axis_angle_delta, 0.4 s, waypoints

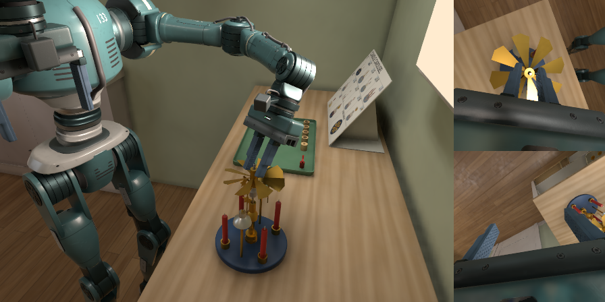R 362 -229 404, 0 0 -100, 0 100 0, 110. L 565 39 229, -13 -46 -88, -96 28 0, 25. Base. Camera 815 -423 598, -48 70 -53, 83 56 -1

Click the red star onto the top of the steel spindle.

right position: 0.0 0.0 0.0
left position: 0.0 0.1 1.2; rotation: 0.20 -0.02 -0.98 0.9
base: 0.0 0.0 0.0
